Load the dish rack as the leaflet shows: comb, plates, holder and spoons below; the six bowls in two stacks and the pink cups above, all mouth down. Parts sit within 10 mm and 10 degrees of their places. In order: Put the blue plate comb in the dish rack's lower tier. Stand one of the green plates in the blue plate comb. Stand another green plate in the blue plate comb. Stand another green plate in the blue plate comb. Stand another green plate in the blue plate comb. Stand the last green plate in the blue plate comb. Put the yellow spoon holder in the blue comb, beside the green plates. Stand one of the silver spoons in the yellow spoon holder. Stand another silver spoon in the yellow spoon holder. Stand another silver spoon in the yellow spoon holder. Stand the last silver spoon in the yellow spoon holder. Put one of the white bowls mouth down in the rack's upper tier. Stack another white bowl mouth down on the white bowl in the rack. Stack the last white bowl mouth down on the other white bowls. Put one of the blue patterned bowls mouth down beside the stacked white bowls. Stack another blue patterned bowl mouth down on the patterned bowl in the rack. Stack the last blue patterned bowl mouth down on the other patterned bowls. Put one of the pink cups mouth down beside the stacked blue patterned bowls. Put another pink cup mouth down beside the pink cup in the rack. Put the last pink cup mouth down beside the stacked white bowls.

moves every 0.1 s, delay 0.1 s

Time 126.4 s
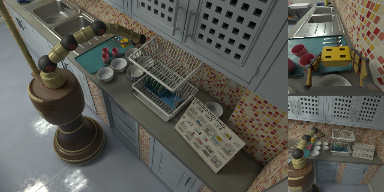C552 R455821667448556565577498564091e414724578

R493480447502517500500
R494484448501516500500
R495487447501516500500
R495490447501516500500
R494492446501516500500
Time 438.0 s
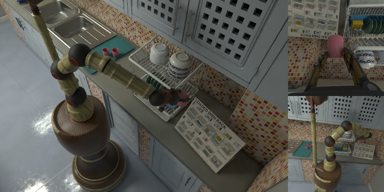C552 R555742445559561552431505572056e422669444

R489459534503504499500
R486468539502504500500
R483480544502503501500
R481492547502503502500
R481506547501504502500
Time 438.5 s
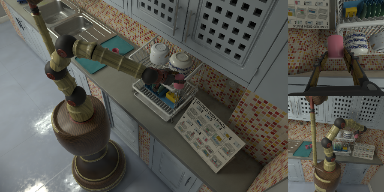C552 R549726462563559550436503577056e407664452

R481517545499504503500
R483526542499503503500
R485527536499503503500
R488524527499503503500
R491516518
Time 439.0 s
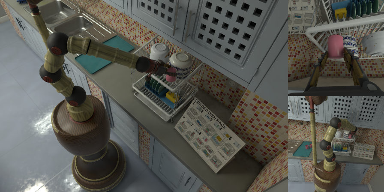C552 R540738487564563544443501582056e397663456

R495508508500500501500
hold
hold
hold
hold
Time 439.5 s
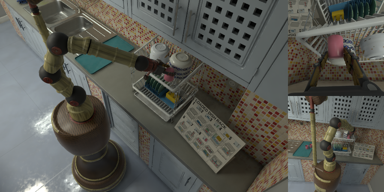C552 R539741490564564543444500583056e396664457

R499498498
R500499497
hold
hold
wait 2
R498503499
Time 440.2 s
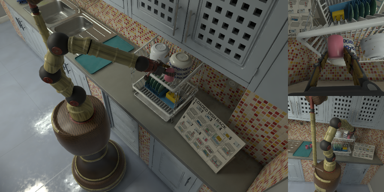C552 R539741490564564543444500583056e397664456

R498509499
R499515499
R499516499
R498516499
R498511499500500500518
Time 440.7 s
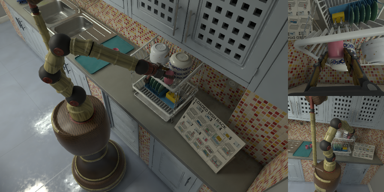C552 R539748490564564543443500583056e398665457

R499505499
R499500499
hold
hold
hold
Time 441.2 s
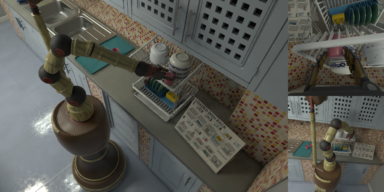C552 R539751490563564543444500583069e399666457

hold
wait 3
R495494497
R491488494
R486480490
R482474488
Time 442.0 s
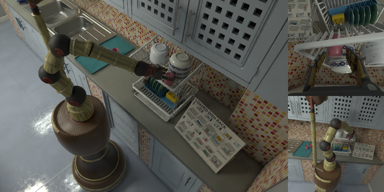C552 R537749489564564543444500583074e397666456

R479469486
R478465484
R482461487
R488458492
R495462496
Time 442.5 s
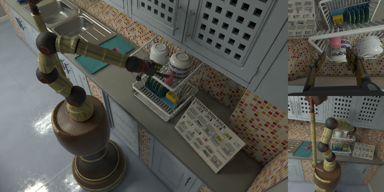C552 R527733482564564543444500583074e383663457

R499470498
R500483499
hold
R499498499
hold
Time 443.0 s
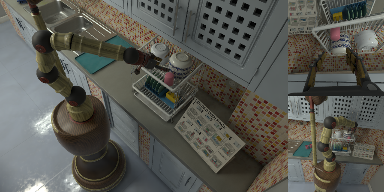C552 R526721481563564543443500582074e380661457

hold
B499503500
B497508500
B494513500
B491518500
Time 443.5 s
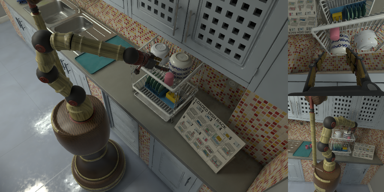C552 R525721482563564544443500582074e379661458

B489524500
B487529499
B485533499
B483537499
B481541500
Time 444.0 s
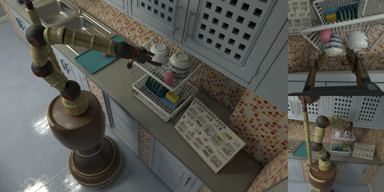C552 R514721494563564543444500583074e369661469

B480545500
B479547499
B478549499
B477551499
B476552500
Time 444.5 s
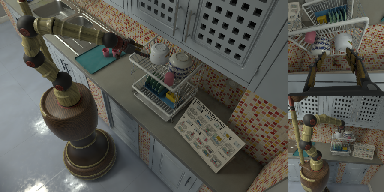C552 R496721514564564543444500583074e351661488

B476552500
B477552499
B477552499
B477550499
B478548499
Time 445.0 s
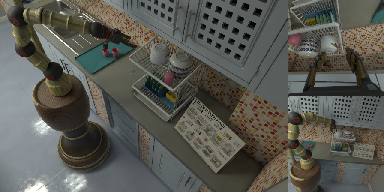C552 R475721536564564543444500583074e331661510

B480545499
B481542500
B483538500
B484534500
B486530499
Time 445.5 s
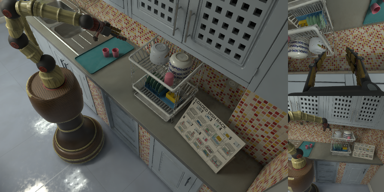C552 R458721554564564543444500583074e314661529

B489526499
B491520500
B493514500
B496509500
hold
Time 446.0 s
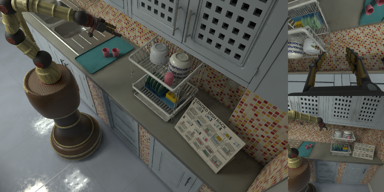C552 R450721563564564543444500583074e304661539

hold
hold
hold
hold
R494505505496498500514
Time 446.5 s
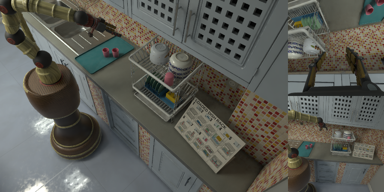C552 R450721563564564543444500583074e303661540

R492513512491497501500
R488520520487495502500
R485524525484494502500
R483526527482493502500
R483526527482493502500
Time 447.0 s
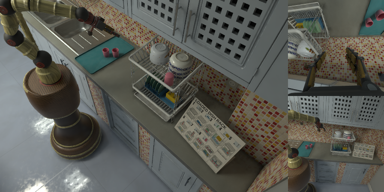C552 R445730572559574533438516577078e302661538

R483526526483493502500
R483526525483493502500
R484526525482493502500
R484526525482493502500
R484526526483493502500
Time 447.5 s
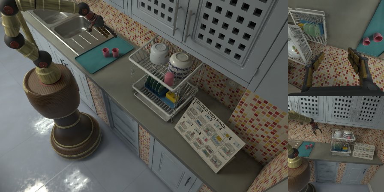C552 R436745586554583513429537560088e307660536

R483526526483493502500
R484526525482493502500
R484525525482493502500
R484526525483493502500
R484526525483493503500
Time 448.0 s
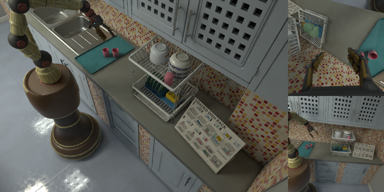C552 R428760601551586491421550536088e319661542

R484526525483493503500
R484526525483493502500
R484526525483493502500
R484526525483493502500
R484526525483493502500
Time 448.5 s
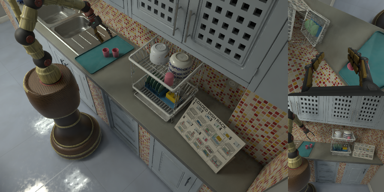C552 R420774615550581470416554508088e332665560

R484526525483493502500
R485526525483493502500
R484526525483493502500
R484525525483493502500
R484525525482493502500
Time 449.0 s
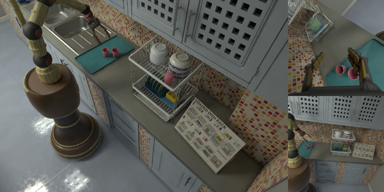C552 R412789630552570451415549480088e339676585

R485526525482493502500
R485526525483494502500
R485525525483494502500
R485525525483493502500
R484526525483492501500
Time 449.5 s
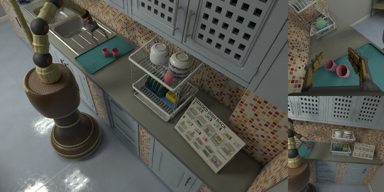C552 R404803644556553437417535456088e341695611

R484525525483493501500
R485525526483493502500
R486525526483493502500
R485525525483493502500
R485525524483493501500
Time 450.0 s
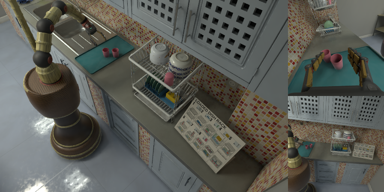C552 R396817659563533430423515438088e337719631

R487520520486494501500
R491514515489495501500
R496506507
hold
hold
